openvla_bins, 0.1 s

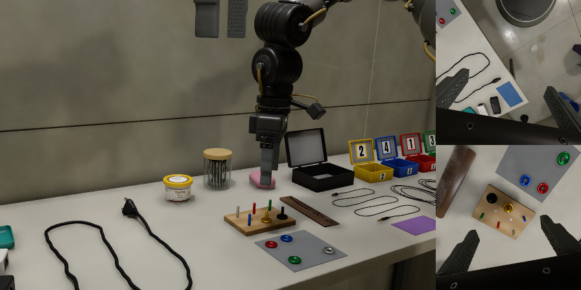R 104 53 868, -4 97 25, -26 23 -94, 90. L 6 -122 443, -3 97 25, -26 23 -94, 110. Camera 385, 3 -97 -25

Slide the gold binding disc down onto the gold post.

128 128 128 128 128 129 254 128 128 128 128 128 128 255
